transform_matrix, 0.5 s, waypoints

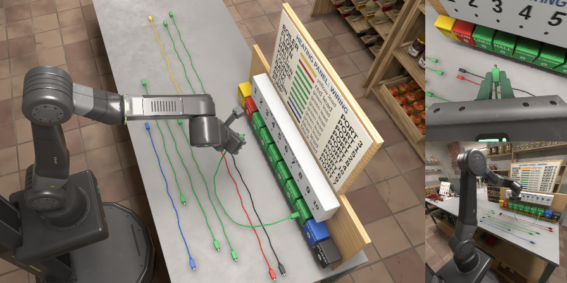R 660 -81 205, 57 24 -79, 39 -92 0, 13. Base. Camera 377 -622 1178, 18 49 -85, 94 -35 0
matrix: 0.728 0.388 0.566 0.660 0.304 -0.922 0.241 -0.081 0.615 -0.004 -0.789 0.205; gripper: 0.013
base: 0.000 0.000 0.000

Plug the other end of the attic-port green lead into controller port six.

matrix: 0.789 -0.009 0.614 0.687 -0.007 -1.000 -0.006 -0.183 0.614 0.001 -0.789 0.235; gripper: 0.000
